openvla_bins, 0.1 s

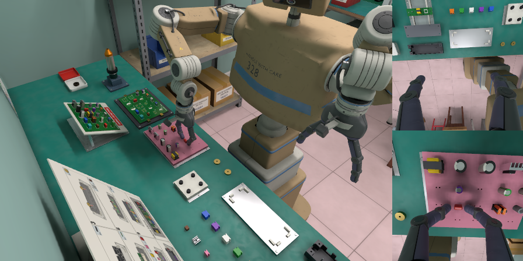R -40 33 1072, 0 73 68, -60 -55 59, 25, tips 0 -21 147, 0 21 147. L 309 62 662, 0 73 68, -59 -55 59, 126, tips 0 75 146, 0 -74 147. Base. Camera 787, 0 -73 -68

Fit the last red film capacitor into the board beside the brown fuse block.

128 128 129 128 128 128 36 128 133 128 128 124 128 128 128 128 128 128 128 255 128 128 128 128 128 128 128 128 128
